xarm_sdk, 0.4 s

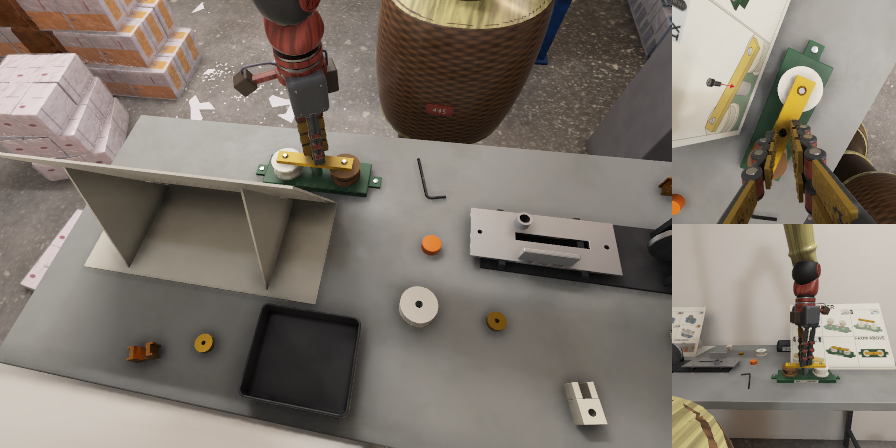R 471 -191 75, -1 0 -100, -85 -53 1, 16. Camera 865 0 567, -46 -20 -87, -29 96 -7
arm.set_servo_cartesian([471.4, -191.2, 75.1, 179.7, 0.4, -58.3])
arm.set_gripper_position(103)

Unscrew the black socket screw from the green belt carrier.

arm.set_servo_cartesian([477.9, -190.1, 74.8, 179.3, -0.1, -113.1])
